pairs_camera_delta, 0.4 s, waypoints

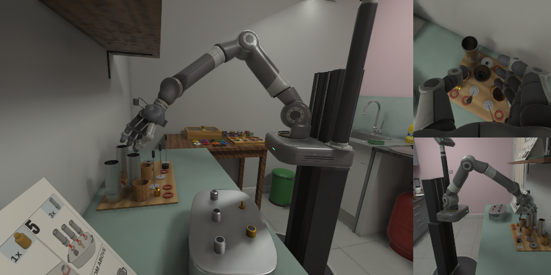R -285 25 754, -52 84 -18, -61 -21 76, 62, tips 0 -44 175, 30 41 178, 0 41 178, -30 41 178. Base. Camera 419, 4 -97 -24

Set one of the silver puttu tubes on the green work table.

position x=-4 y=+67 z=+18 rotation rx=-0.1 ry=+0.5 rz=+0.1 grip=+1 thumb thumb_x=+0 thumb_y=+0 thumb_z=+0 index index_x=+0 index_y=+0 index_z=+0 middle middle_x=+0 middle_y=+0 middle_z=+0 ring ring_x=+0 ring_y=+0 ring_z=+0
